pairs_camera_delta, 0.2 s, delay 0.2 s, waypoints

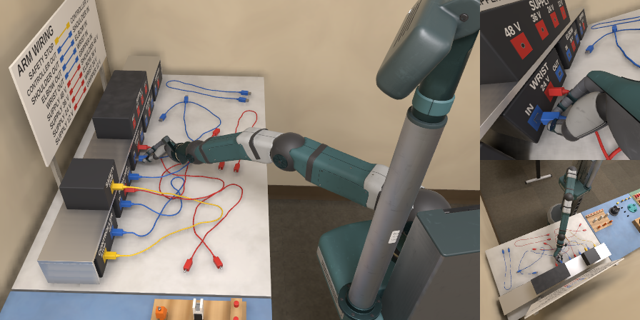R -320 -9 1487, -87 42 25, -2 -54 84, 2, tips 13 35 124, 16 59 126, 7 45 63. Base. Camera 1814, 1 -75 -66

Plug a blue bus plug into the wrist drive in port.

position x=-2 y=-2 z=-6 rotation rx=+0.2 ry=+0.0 rz=+0.2 grip=-1 thumb thumb_x=+6 thumb_y=+33 thumb_z=-16 index index_x=+7 index_y=-34 index_z=-18 middle middle_x=+0 middle_y=-1 middle_z=+1 | base forward=+0 left=+0 turn_left=+0.0
